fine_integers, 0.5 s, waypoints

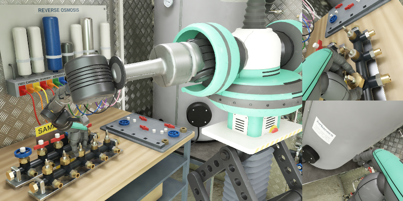R 264 -355 486, -1 0 -100, 88 -48 -1, 96, tips 15 -12 123, 21 106 124, 4 106 125, -13 107 122, -28 104 102. L 388 423 86, 0 1 -100, -56 83 1, 14, tips 15 -26 124, 15 -66 125, 6 -45 63, -10 -43 56, -22 -42 51. Base. Camera -505 753 597, 77 -56 -32, -58 -81 1
26393,-35496,48603,-26918,-16028,109,9600,1496,-1203,12307,2111,10565,12424,395,10634,12532,-1254,10670,12162,-2816,10437,10222,38782,42296,8559,-9156,30016,102,1441,1492,-2613,12394,1475,-6646,12524,644,-4462,6259,-1049,-4291,5573,-2202,-4170,5107,0,0,0

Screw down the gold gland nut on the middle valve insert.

26468,-35544,48690,-26923,-16029,50,9600,1492,-1201,12307,2112,10562,12425,393,10631,12533,-1256,10666,12164,-2816,10434,10224,38828,42017,8359,8349,30249,-35,0,1624,-4580,11845,1801,-4607,11858,645,-4467,6256,-1025,-4239,5586,-2129,-4075,5181,6,69,-2
